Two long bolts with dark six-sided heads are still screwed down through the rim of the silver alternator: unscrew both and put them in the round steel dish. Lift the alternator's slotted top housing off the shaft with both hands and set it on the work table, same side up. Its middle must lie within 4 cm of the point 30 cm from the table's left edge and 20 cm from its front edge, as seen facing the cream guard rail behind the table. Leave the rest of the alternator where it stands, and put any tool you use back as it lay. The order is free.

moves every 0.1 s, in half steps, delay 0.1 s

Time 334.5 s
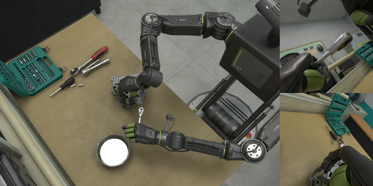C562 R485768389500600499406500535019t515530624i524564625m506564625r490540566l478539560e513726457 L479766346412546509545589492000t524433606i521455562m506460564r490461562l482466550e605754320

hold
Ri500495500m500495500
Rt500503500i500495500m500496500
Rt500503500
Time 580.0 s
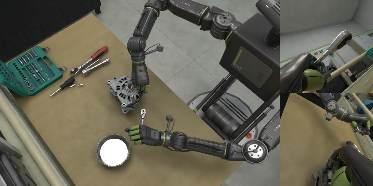C562 R504780408500600500516500401008t518531606i518563608m506543572r491541564l479540556e527728500 L482764341406534498534594492000t526433606i521456562m505460564r490464559l482467550e606754319

R501506498m500500501l500500502
R501508498l500500502
R501506498m500500501
Rr500500501
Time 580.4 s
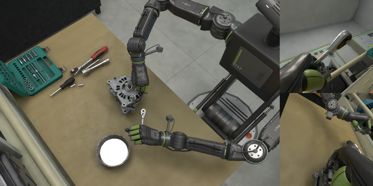C562 R504782408500600500516500401008t518531606i518563608m506543574r491540565l478540558e527729500 L482764342406534498534594492000t526433606i521456562m505460564r490464559l482467550e606754319

R503498500l500500501
hold
hold
Rt500505500i501495500
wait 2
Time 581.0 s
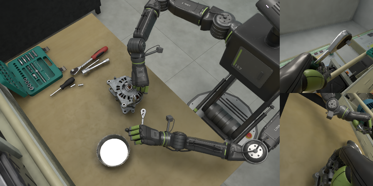C562 R504782408500600500516500401003t518533607i518560608m506543574r491540566l478539560e527729500 L482764342406534498534594492000t526433606i521456562m505460564r490464559l482467550e606754319

Rt499498500i500495500
Ri500495500
Rt500501498i500497498
Rt501510495i502492494m500500498r499500497l501500498
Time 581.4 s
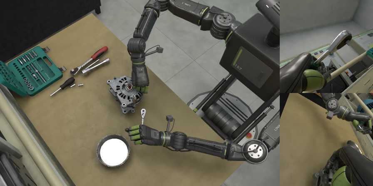C562 R504782408500600500516500401003t518532606i518557608m506543574r491540566l478539560e527729500 L482764341406534498534594492000t526433606i521456562m505460564r490464559l482467550e606754319

Rt502517491i503487490m500500497
Rm500500497r500500497l501500497
Rt501514493i502487492m500500497r500500497
Rt501516492i503485491m500500497l501500498
